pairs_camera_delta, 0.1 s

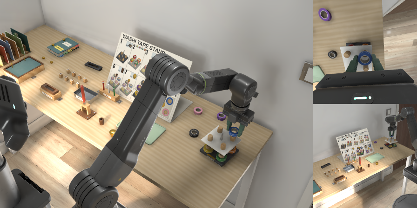R 315 106 1400, -1 75 66, 73 45 -51, 41. Base. Camera 1126, 1 -75 -66

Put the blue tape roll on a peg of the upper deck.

position x=+0 y=+2 z=+2 grip=-5 | base forward=+0 left=+0 turn_left=+0.0
